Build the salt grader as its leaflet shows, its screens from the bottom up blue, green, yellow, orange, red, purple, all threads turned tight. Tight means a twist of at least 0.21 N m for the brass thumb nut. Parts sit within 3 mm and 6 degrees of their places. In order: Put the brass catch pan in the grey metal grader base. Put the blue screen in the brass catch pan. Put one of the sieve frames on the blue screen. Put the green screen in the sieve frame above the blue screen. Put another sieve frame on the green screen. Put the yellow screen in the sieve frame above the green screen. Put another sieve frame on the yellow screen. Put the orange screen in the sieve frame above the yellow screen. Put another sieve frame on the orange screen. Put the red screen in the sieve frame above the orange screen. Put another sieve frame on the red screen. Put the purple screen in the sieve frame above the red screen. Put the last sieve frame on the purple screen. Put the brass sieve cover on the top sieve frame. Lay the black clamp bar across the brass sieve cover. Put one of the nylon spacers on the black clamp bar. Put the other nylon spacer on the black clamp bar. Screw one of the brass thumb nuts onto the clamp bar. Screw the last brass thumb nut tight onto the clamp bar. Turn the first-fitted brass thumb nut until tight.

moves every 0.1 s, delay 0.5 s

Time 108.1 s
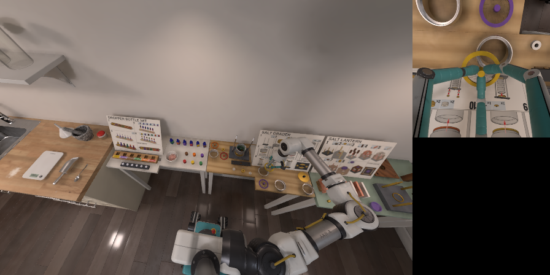C556 R608730349500600500417500555007t500490698i509505699m492505699e641650267

R452485533501501500500
R460488541501505500500
R469491548501507500500
R479496549500508500500
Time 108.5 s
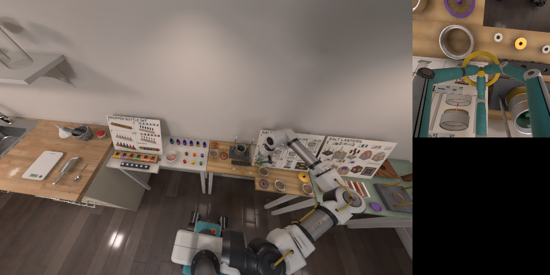C556 R588724356500600500414500552007t500490698i509505699m492505699e634648280

R486501543500508500500
R492508529501506500500
R496513515
R499511505502502500500t500509497i485492494m515492494
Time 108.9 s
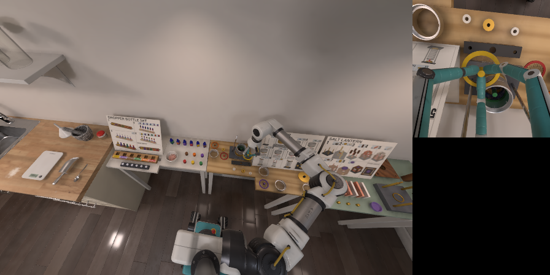C556 R574720368500600500416500554007t500490698i509505699m492505699e622645296

hold
hold
hold
hold
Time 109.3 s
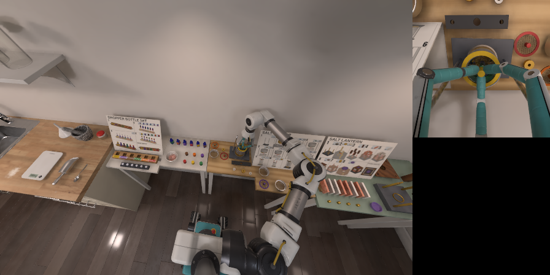C556 R570721382500600499421501562007t500490698i509505699m492505699e613647304

R499500500
R499502500
R499504499
R498504499
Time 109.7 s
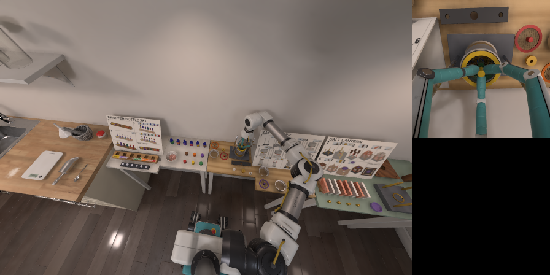C556 R570724383500600500422500563007t500490698i509505699m492505699e613647304

R498504499
R498504499
R499504499
R499504499
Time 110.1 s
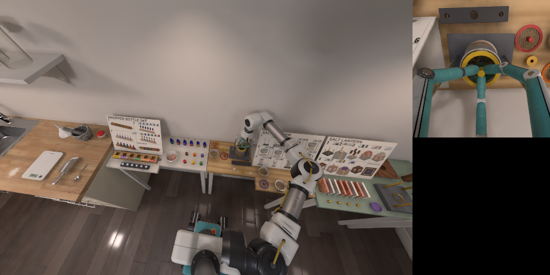C556 R570725383500600500422500563007t500490698i509505699m492505699e613648304

hold
hold
hold
Rt500507498i489494495m511494495
